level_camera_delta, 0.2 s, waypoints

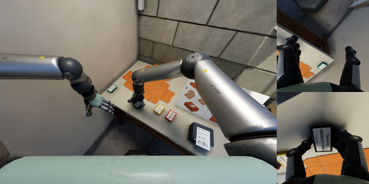R 2 673 405, 0 100 0, -69 1 73, 51, tips 0 -35 145, 23 34 147, 0 33 147, -23 33 147. L -232 512 263, 1 100 -1, -100 1 -2, 126, tips 0 76 145, 23 -74 147, 0 -74 147, -23 -74 147. Base. Head 0 52. Camera 1494, 0 79 62, 100 0 0

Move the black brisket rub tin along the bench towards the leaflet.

R500498500500500500485t500513498i500494499m500494499r500494499 L500500500 B500500500
